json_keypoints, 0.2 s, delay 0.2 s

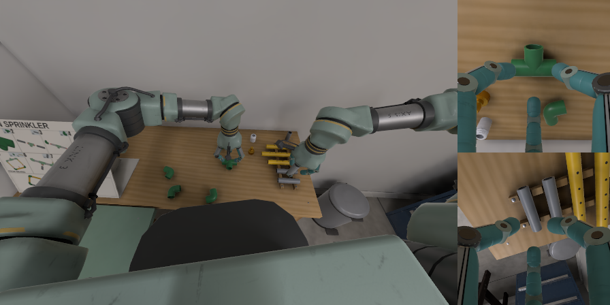R 355 -286 118, 10 -2 -100, 53 -85 7, 37, tips 0 -27 147, 23 13 147, -23 13 147. L 478 -60 69, 0 0 -100, -34 94 0, 48, tips 0 32 147, 28 -16 146, -28 -16 147. Base. Head -7 53. Camera 100 -11 598, 60 -7 -80, -12 -99 0
{"right": {"points": [343.4, -284.1, 237.1, 340.1, -262.3, 115.8, 370.1, -310.5, 119.7], "thumb": [0.0, -26.5, 146.9], "index": [22.8, 13.1, 146.8], "middle": [-23.0, 13.4, 146.6]}, "left": {"points": [478.1, -59.4, 189.0, 466.0, -27.7, 69.1, 489.2, -91.3, 69.0], "thumb": [0.0, 31.8, 146.5], "index": [27.7, -15.8, 146.3], "middle": [-27.7, -15.8, 146.8]}, "base": [0.0, 0.0, 0.000], "head": [-0.119, 0.919]}

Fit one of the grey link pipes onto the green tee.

{"right": {"points": [341.8, -282.1, 227.3, 333.1, -267.4, 105.2, 378.4, -302.0, 111.2], "thumb": [0.0, -26.8, 147.0], "index": [23.2, 12.8, 146.4], "middle": [-23.3, 13.7, 146.7]}, "left": {"points": [478.3, -59.3, 189.0, 466.2, -27.5, 69.0, 489.4, -91.4, 69.0], "thumb": [0.0, 32.0, 147.2], "index": [27.3, -15.8, 146.9], "middle": [-28.0, -15.9, 146.9]}, "head": [-0.121, 0.919]}
